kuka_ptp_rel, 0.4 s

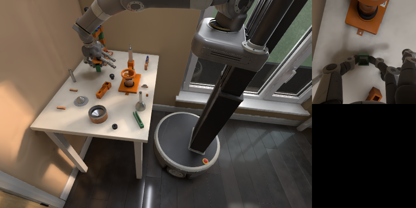R joints -34 85 -45 61 28 54 129, 759 68 828, 11 -25 -96, -85 -53 4, 23, tips 0 -25 175, 30 111 168, 0 21 177, -30 111 168. Torso joints 915. Base. Camera 113 766 1426, 18 -65 -74, -93 -35 8

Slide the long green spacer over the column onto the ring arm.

PTP_REL {A1 -0.10, A2 -13.51, A3 6.09, A4 14.27, A5 -1.19, A6 -10.16, A7 -21.88}
GRIP(8.2)
SET_index({index_x 0.0, index_y -9.0, index_z 5.6})
SET_ring({ring_x 0.0, ring_y -8.8, ring_z 5.4})
